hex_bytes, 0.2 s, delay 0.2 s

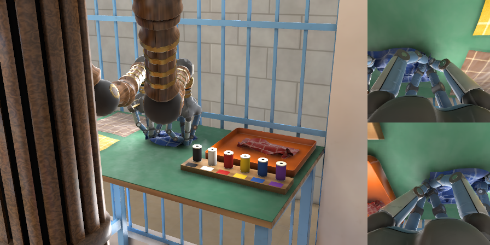R -5 609 1532, 2 100 4, -24 -3 97, 0, tips 0 -8 183, 18 0 168, 3 4 181, -10 0 184. L -150 610 1613, 2 100 4, -97 3 -24, 0, tips 0 7 180, 19 3 171, 7 -13 180, -5 -5 182. Base. Camera 618, -1 33 94, 100 2 0

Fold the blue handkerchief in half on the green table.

7DD81B78D7977887FFFFF8008008008008008008008008008008008007D07E878E87A787800FFF800800800800800800800800800800800800800800800
